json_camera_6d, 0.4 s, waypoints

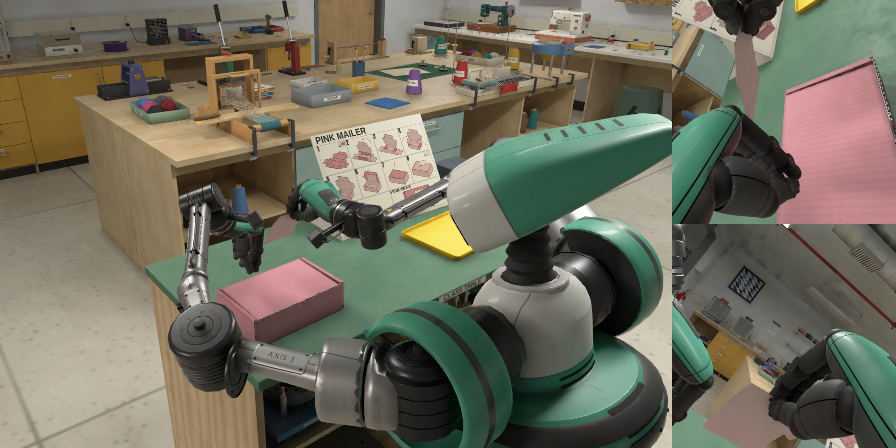R -87 -24 1207, -50 31 81, -41 -91 10, 0, tips 15 42 124, 20 52 125, 4 53 125, -12 48 120, -28 50 110. L -176 89 1218, 3 88 47, -45 43 -78, 0, tips 15 -41 124, 21 -51 126, 4 -50 125, -12 -51 122, -27 -53 109. Base. Camera 734, 0 -90 -43
{"right": {"position": [-0.087, -0.024, 1.207], "rotation": [-0.762, 0.284, -0.581, -0.410, -0.907, 0.095], "gripper": 0.000, "thumb": [0.015, 0.042, 0.124], "index": [0.020, 0.052, 0.125], "middle": [0.004, 0.053, 0.125], "ring": [-0.012, 0.048, 0.120], "little": [-0.028, 0.050, 0.110]}, "left": {"position": [-0.176, 0.089, 1.218], "rotation": [0.891, 0.194, -0.411, -0.454, 0.431, -0.780], "gripper": 0.000, "thumb": [0.015, -0.041, 0.124], "index": [0.021, -0.051, 0.126], "middle": [0.004, -0.050, 0.125], "ring": [-0.012, -0.051, 0.122], "little": [-0.027, -0.053, 0.109]}, "base": [0.000, 0.000, 0.000]}

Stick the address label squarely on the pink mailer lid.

{"right": {"position": [-0.086, -0.024, 1.208], "rotation": [-0.762, 0.283, -0.582, -0.410, -0.907, 0.095], "gripper": 0.000, "thumb": [0.018, 0.059, 0.118], "index": [0.020, 0.040, 0.120], "middle": [0.004, 0.047, 0.122], "ring": [-0.012, 0.048, 0.120], "little": [-0.028, 0.051, 0.110]}, "left": {"position": [-0.175, 0.089, 1.218], "rotation": [0.891, 0.195, -0.411, -0.454, 0.430, -0.781], "gripper": 0.000, "thumb": [0.016, -0.045, 0.123], "index": [0.021, -0.048, 0.125], "middle": [0.004, -0.048, 0.124], "ring": [-0.012, -0.051, 0.122], "little": [-0.027, -0.053, 0.109]}, "base": [0.000, 0.021, -0.008]}
